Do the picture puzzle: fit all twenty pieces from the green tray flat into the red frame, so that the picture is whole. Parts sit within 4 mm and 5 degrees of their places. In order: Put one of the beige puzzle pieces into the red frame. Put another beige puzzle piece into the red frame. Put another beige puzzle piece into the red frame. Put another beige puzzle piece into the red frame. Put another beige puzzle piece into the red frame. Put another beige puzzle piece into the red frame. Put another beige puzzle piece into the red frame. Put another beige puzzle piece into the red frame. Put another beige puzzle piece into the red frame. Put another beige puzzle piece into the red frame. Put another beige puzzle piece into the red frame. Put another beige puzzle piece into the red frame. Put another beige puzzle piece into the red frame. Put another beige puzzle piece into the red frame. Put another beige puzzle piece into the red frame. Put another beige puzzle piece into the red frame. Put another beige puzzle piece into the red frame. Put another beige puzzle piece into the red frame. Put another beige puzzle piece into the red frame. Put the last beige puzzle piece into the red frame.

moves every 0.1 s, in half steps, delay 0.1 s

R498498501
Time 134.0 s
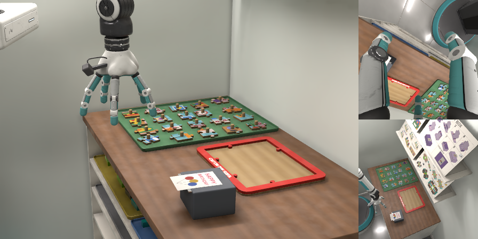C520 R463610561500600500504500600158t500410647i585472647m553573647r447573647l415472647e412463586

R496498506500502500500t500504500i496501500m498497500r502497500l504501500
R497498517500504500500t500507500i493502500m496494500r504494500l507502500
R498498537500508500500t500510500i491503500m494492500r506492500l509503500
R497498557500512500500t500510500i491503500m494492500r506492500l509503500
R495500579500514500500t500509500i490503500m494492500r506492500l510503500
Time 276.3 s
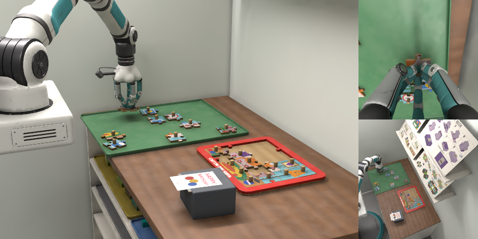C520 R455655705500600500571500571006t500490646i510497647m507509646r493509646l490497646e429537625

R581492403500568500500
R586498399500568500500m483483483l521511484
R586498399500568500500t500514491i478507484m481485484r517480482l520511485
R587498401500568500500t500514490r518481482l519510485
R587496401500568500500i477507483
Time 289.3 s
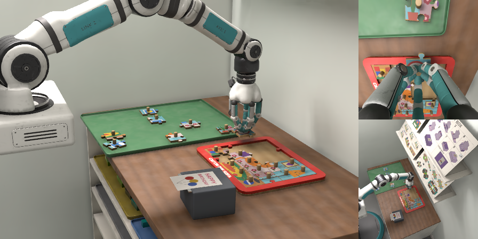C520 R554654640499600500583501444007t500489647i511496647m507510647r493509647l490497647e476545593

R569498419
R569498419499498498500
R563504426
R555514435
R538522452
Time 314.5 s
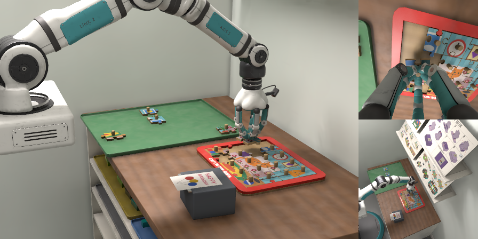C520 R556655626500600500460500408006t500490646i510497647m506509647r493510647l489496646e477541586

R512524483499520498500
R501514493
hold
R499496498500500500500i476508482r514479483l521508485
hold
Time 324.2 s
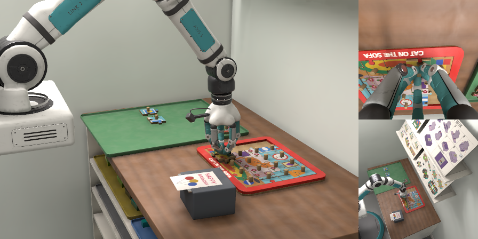C520 R533660611505600502558495581008t500492645i509497646m509509647r490510647l490497646e468522579

R498506496
R498508496m481491489
R501508497r519488487
R499508498
R499504498r520487486
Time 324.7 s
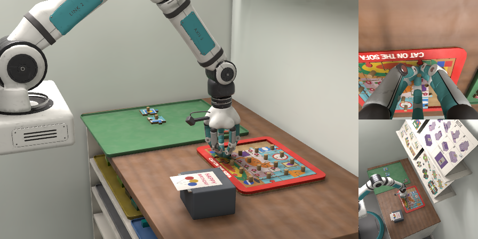C520 R533662610505600503558495581008t500492645i509498646m509509647r490510647l490497646e469523580

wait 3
Rt500504497i491502495m492494495r509492494l509503495
Rt500501500i499500500m500499500r500499500l501500500
Rt500499500i501500500m500501500r500501500l499500500
hold
Rt500499499i500500499m500500499r500501499l500500499
Ri500500499m500500499r500501499l500500499
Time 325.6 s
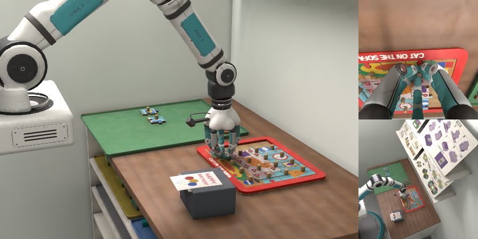C520 R533663611505600503558495581012t500490645i512497647m510511648r489512648l488496647e469524580

Rt500496500i504498499m502503499r498504499l496498499
Rt500491501i508497500m503506499r497507499l493497500
Rt500488501i511496500m504508499r496508499l490496500
Rt500487501i512496501m505509500r495509500l488496500
Rt500491500i509496500m504507500r496506500
hold
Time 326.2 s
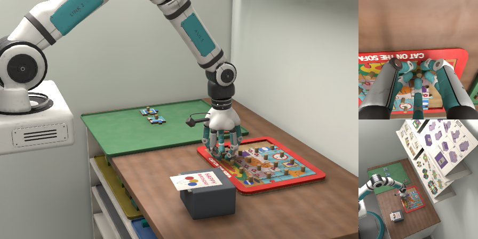C520 R533663611505600503558495581032t500477646i522494646m514519646r485520646l479493646e469524580

Rt500498500
hold
R499492498
R499484498
R499476498497500504500
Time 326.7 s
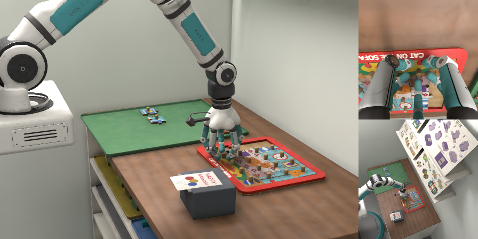C520 R533662611505600503558495581041t500472646i527491646m517523646r483523646l473491646e469524580

R501472497495500507500
R502476499496500509500
hold
R499496498
hold
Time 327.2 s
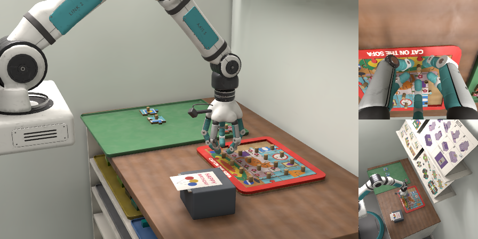C520 R533658611500600500558500582041t500472646i527491646m517523646r483523646l473491646e468523579

hold
R496494502t500503500i498501500m498498500r502498500l503501500
R493488508t500504500i496502500m497496500r503496500l504501500
R484484521t500504500
R474484542t500504500i496501500m497496500r503496500l504502500
R462488564500502500500t500504500i496501500m497496500r503496500l504502500
R454492581i496501500r503496500l504502500
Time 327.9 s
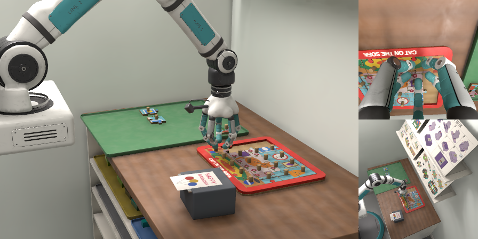C520 R530655616500600500558500581032t500477646i523493646m514519646r486520647l477492646e466521581

R447496591i497501499m498497499r502497499l503501499
R445498595t500507497i490503495m494491495r506491495l510503495
R444498593t500499500i501500500m500499500r500499500l501500500
R444498593t500503499i495502498m497496498r503496498l505501498
R445498592t500497502i504499503m503504503r498504503l496499503
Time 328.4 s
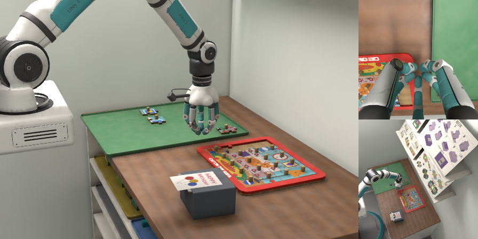C520 R517654640500600500559500581016t500483645i516495644m509512644r491512644l485495644e459522593

R445498592t500501500i500500501m499500500r501500500l501500500
R446498594t500498501i503499502m502504502r498503502l497499502
R444498593500502500500l498499501
R444498593m502502501
R445498592
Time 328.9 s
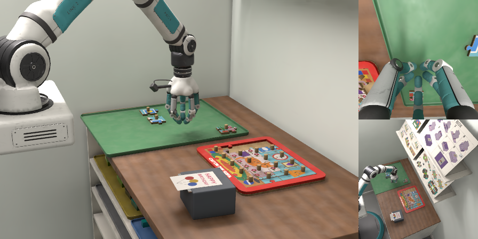C520 R502655666500600499559500580022t500481646i518494646m511515646r489515646l483494646e452526605

R446498594
R446498594
R445498592
R445498592
R445498592503502501500
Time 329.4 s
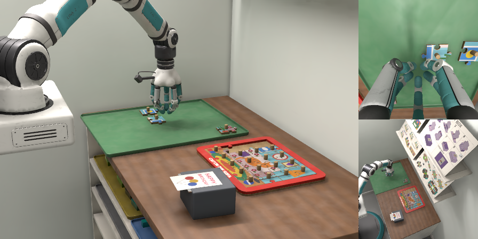C520 R487655691500600499560501580023t500480646i519494646m512516647r489516647l482494646e445536617

R446498594
R449500586
R454506574
R467510555
R479516533
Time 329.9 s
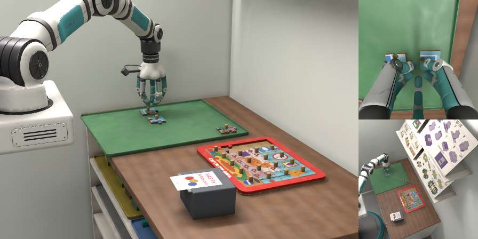C520 R474655715500600499560500580023t500480646i519494646m512516647r489516647l482494646e438552628

R489512514
hold
R499498498
hold
hold
R499510498t500503500i497501500m498497500r502497500l503501500
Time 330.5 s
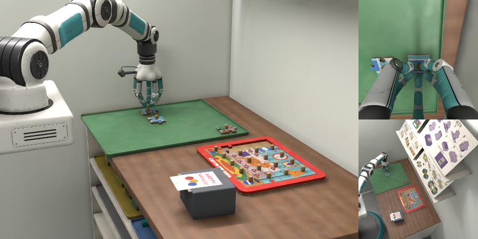C520 R471658720500600500560500580023t500480646i519494646m512516647r489516647l482494646e437559631

R496532497t500505500i496501500m497496500r503496500l504502500
R496538497i495501500m497496500r503496500l505502500
Rt500505500i495501500m497496500r503495500l505502500
Rt500504500i495502500m497496500r503495500l505501500
R498496496t500504500i495502500m497496500r503495500l505502500
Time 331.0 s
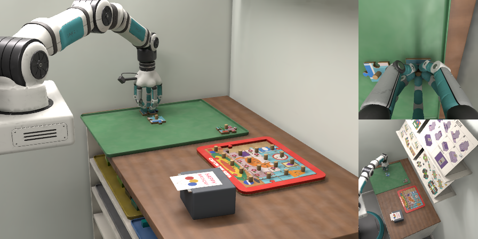C520 R471664721500600500560500580013t500485646i514495647m509512647r492511647l486496647e437563632

Rt500500499i497501500m496495500l506502500
Rt500502499i497501498m498497498r502497498l503501498
R498494496t500508496i489504493m493490493r507490493l511504493
R498488496t500514493i480507487m488484486r513483486l519507486
R504474494500504500500t500517489i476508482m485480481r515479481l524508481
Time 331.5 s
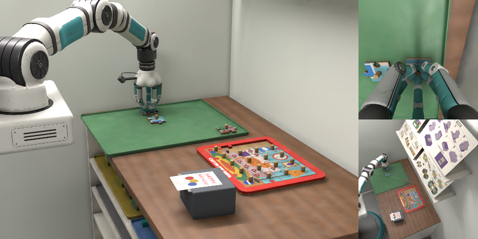C520 R471664720500600500560500580008t500487647i512496647m507509647r493509647l489496647e437563632

R512458487500512500500m485480482l523508482
R532452470500520500500i477508483r515480482
R557462449500528500500l523507483
R574478434500532500500m486480483
R579488429500534500500
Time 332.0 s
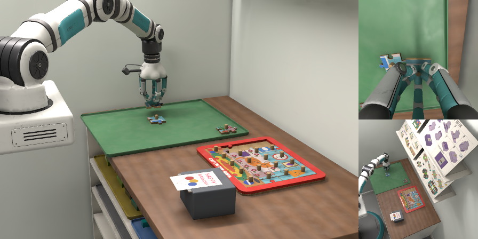C520 R478655715500600500571500571006t500489646i511496646m506509646r494508647l490497646e440553628

R580494428500536500500
R581498430500536500500
R580498428499534498500
R580496428499534498500
R580496428500534500500
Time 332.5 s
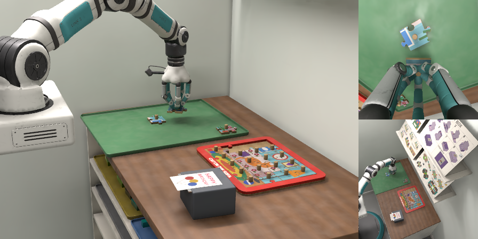C520 R500654696500600500589500545006t500489646i511496646m506509646r494508646l490497646e450545619

R582498428500534500500
R582498428500534500500
R581496430499534498500
R581496430499536498500
R580498428500536500500
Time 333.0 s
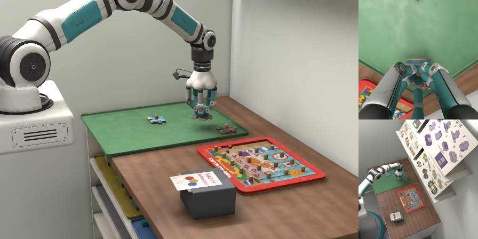C520 R522654678500600500599500514006t500489646i511496646m506509646r494508647l490497646e461544610

R580498428500534500500
R580498428500534500500
R579498429499534498500
R581498430499534498500
R581496430500534500500
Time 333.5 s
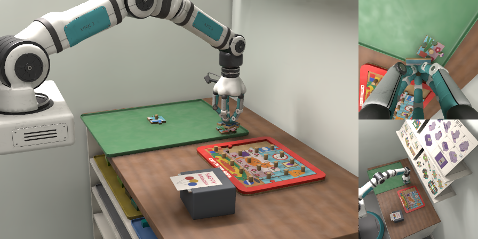C520 R544654659500600500598500482006t500489646i511496646m506509646r494508646l490497646e471548602

R580498428500534500500
R574504434499534498500
R563514444499530498500
R543522461500524500500
R521526479502516499500
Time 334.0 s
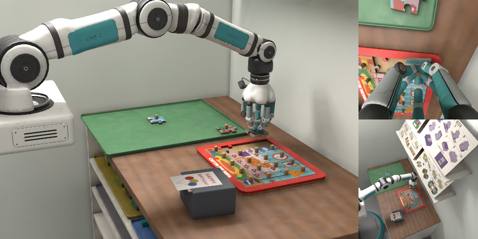C520 R565656642500600500588500453006t500489646i511496646m506509646r494508647l490497646e481560594

R505520493501510497500
R500508496
hold
hold
hold
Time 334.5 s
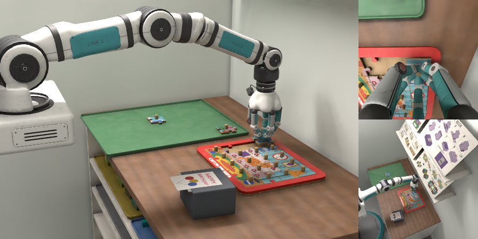C520 R568660640500600500584500445006t500489646i511496646m506509646r494508646l490497646e483565592

R499500498500498500500
R501502497500496500500
R500508496
R500510496500498500500
R498510496
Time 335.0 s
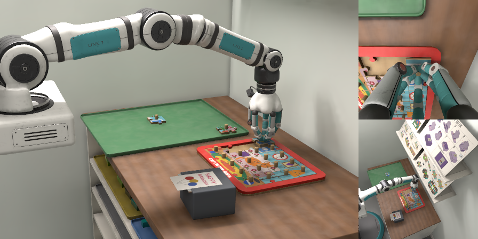C520 R568662639500600500585500447006t500489646i511496646m506509646r494508647l490497646e483566592

R499508498
R499506498
hold
hold
hold
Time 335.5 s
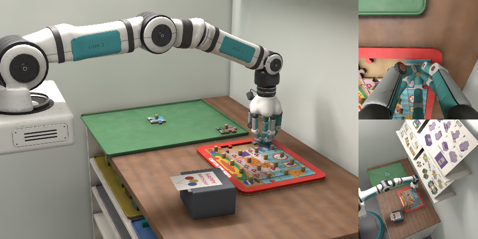C520 R568664639500600500585500447006t500489646i511496646m506509646r494508647l490497646e483569593

Rt500512493i482506488m489485488r511485488l517506488
R498498496t500504498i494502497m496495497r504495497l506502497
Rt500499500i501500500m501500500r500501500l500499500
hold
Rt500499499m500500499r500500499l500500499
Ri500500499m500500499r500500499l499500499
Rt500498499i502499499m501502499r499502499l497499499
R498496496t500493500i506498499m504506499r495507499l492498499
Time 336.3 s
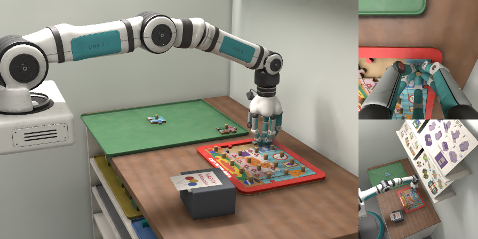C520 R568664639500600500585500447010t500486646i513496647m508511647r493510647l488496647e483569592

R499492498t500493501i507498500m505507500r494508500l493498500
R499482498t500496501i504499501m503505501r496505501l495499501
R496474500m501502501
R481462507
R463458521
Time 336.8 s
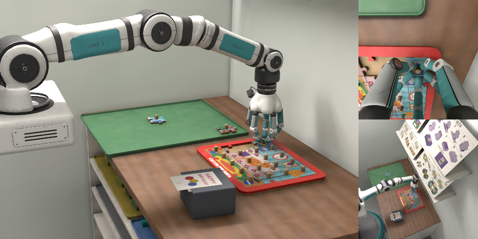C520 R568661639500600500585500447025t500480646i519494647m512517647r488517647l481494646e483566592

R439466539500502500500
R420482551
R411492555
R411496555500502500500
R412498557
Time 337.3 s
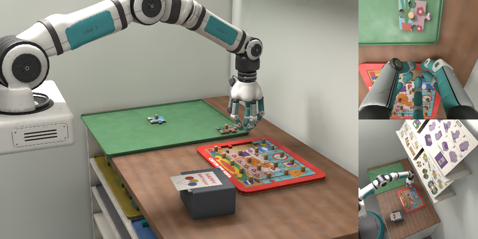C520 R552655650500600500584499446025t500480646i519494647m512517647r488517647l481494647e475549598

R412498557501502502500
R410498556
R411496555
R411496555500502500500
R412498557
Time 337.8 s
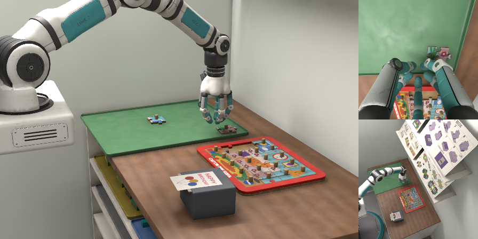C520 R528655666500600500584500445025t500480646i519494647m512517647r488517647l481494647e464541605

R411498558501502502500
R412498557501502502500
R411498555
R412498557502502499500
R412496557
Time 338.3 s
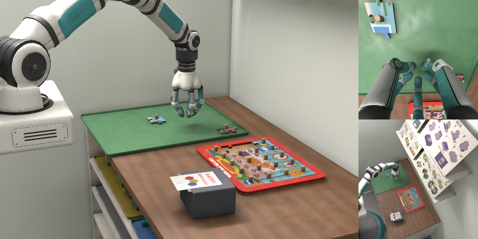C520 R505655682500600499583500444025t500480646i519494647m512517647r488517647l481494647e453537613

R413498555501502502500
R421502548
R434508542500502500500
R456512529
R474514515
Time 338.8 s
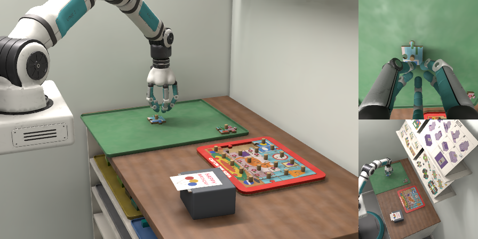C520 R483656697500600500581500442025t500480646i519494647m512517647r488517647l481494647e443539620

R488508504
hold
hold
hold
R499522498t500503500i496501500m498497500r502497500l504501500
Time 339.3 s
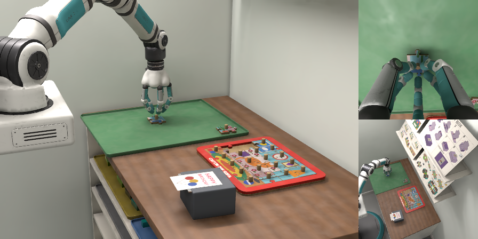C520 R480658699500600500581500442025t500480646i519494647m512517647r488517647l481494647e441540622

R497542499t500505500i495502500m497496500r503495500l505501500
R496532497i494502500m497495500r503495500l505501500
Rt500505500i494502500m497495500r504495500l505502500
Rt500505500i494502499m497495499r504495499l505502499
Rt500505500i494502499m496495499r504495499l505502499
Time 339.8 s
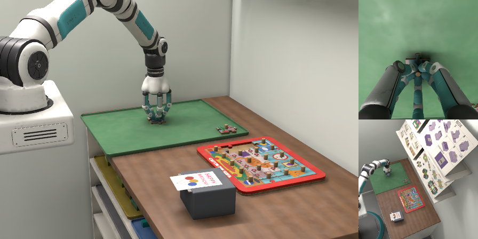C520 R480664699500600500581500442012t500486647i513496647m508511647r492511647l486496647e442544623

Rt500505500i498500499m496495500r501499499
R499496498t500504498i493502496m496495497r504494496l506502497
R501492497t500510493i484505489m491488489r510486489l515505490
R501482497500498500500t500515489i477508483m486481482r515480483l523507483
R508466489500490500500t500516489i477508483m486480482r515480483l523507483
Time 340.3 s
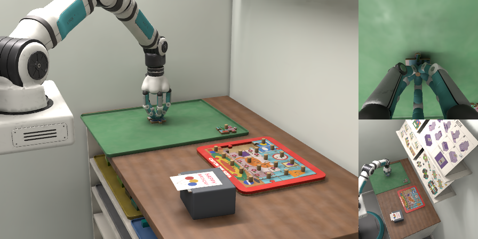C520 R480663699500600500581500442007t500489646i510497646m507509646r493509646l489497646e442543623

R519454479500480500500m486481484
R545456460500466500500l522507484
R568470439500454500500
R583486425501450502500
R589494422500450500500
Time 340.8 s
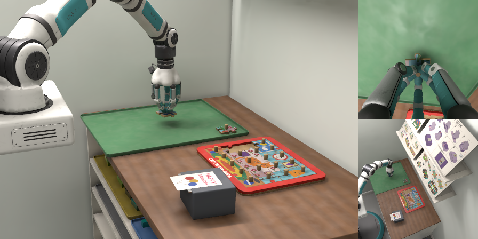C520 R491654689500600500595500468006t500489646i510497646m507509646r493509646l489497646e445536617

R589498422500450500500
R589496422500450500500
R588498420500450500500
R588498420499450498500
R588498420499448498500
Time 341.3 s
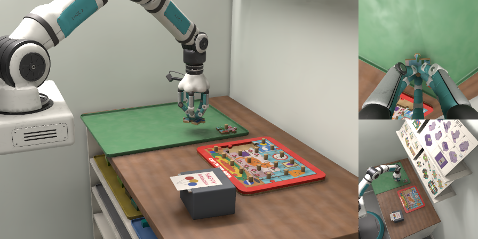C520 R515654669499600500599501513006t500489646i510497646m507509646r493509646l489497646e457534607

R588496420499448498500
R588498420500450500500
R589498422500450500500
R588498420500450500500
R587500423499450498500
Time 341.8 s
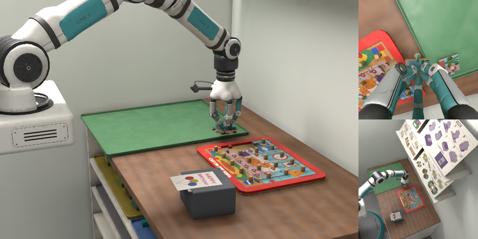C520 R539654648499600500582501557006t500489646i510497646m507509646r493509646l489497646e468537597

R574508434499454498500
R556518447499460498500
R531524469499470498500
R513524487500480500500
R503514496500490500500i478507485r514480484
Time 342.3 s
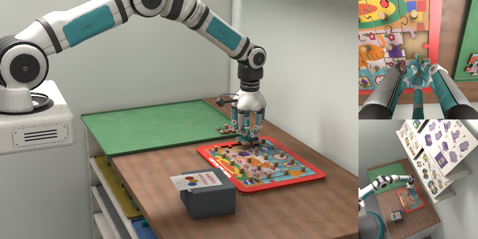C520 R555659635500600500557500582006t500489646i510497646m507509646r493509646l489497646e477545591

hold
hold
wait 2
R497502499502504499500
R497506499502508499500
R499510498500506500500
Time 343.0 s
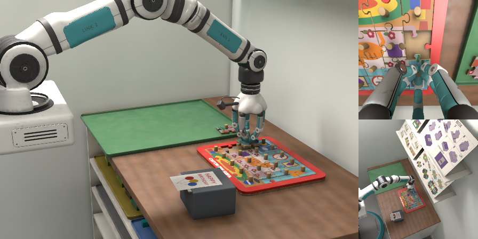C520 R555660635500600500556500583006t500489646i510497646m507509646r493509646l489497646e478546591

R499510498
R499510498m485482484
R499506498
R499504498
hold
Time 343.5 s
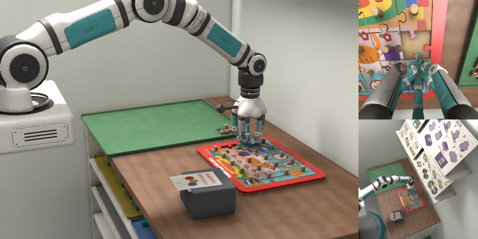C520 R555663635500600500558500582006t500489646i510497646m506509646r493509646l489497646e478548591

hold
hold
Rt500508496i489504494m492490493r507489493l512504493
Rt500499500i499500500m500499500r500499500l501500500
R499500498i501500500m500501500r500501500l499500500
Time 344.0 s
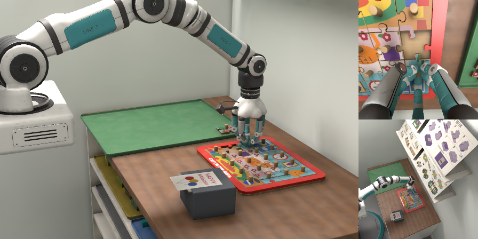C520 R555664635500600500558500582006t500489646i510497646m507509646r493509646l489497646e479549591

hold
R498500496t500500499i500500499m500501499r500501499l500500499
Rt500499499i501500499r499501499l499500499
Rt500495499i505498499m503504499r497504499l496498499
R499494498t500493501i508497500m505506500r496506500l493497500
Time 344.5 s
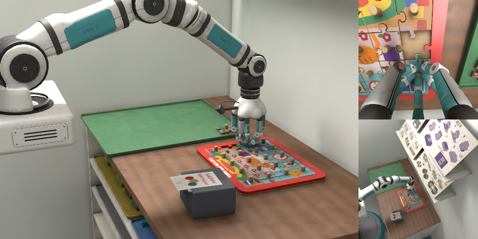C520 R555664635500600500558500582012t500486646i513496646m508511646r492511646l487496646e479549591

R499486498i507498500r497505500l495498500
R499478498i503499501m502503501r498502501l497499501
R495468507
R490458525500502500500
R482462545
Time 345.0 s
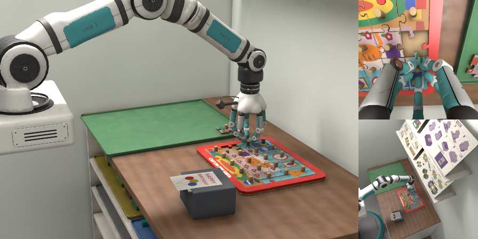C520 R554659636500600500558500581024t500480647i519494647m512516647r488516647l481494646e478546591

R475476562500502500500
R473488572500502500500
R471496572500504500500
R471498572
R471498572502502499500
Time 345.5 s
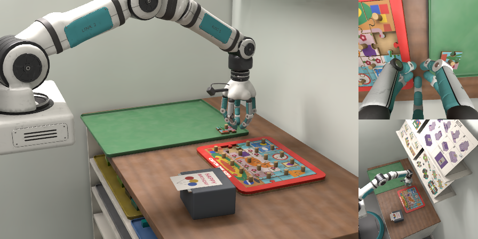C520 R548655654500600499560501580024t500480647i519494647m512516647r488516647l481494646e474548598

R472502570502502499500
R473506567
R477510556500502500500
R483514538
R493512517
